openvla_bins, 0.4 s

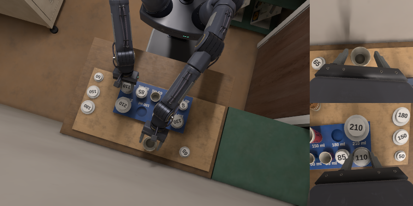R -142 -83 1026, -10 46 88, -96 -28 4, 50. L -25 197 988, -28 73 63, -91 -41 6, 80. Base. Camera 1119, 0 -15 -99

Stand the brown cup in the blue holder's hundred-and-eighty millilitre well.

128 129 140 128 128 128 113 128 133 153 127 126 128 171 128 128 128
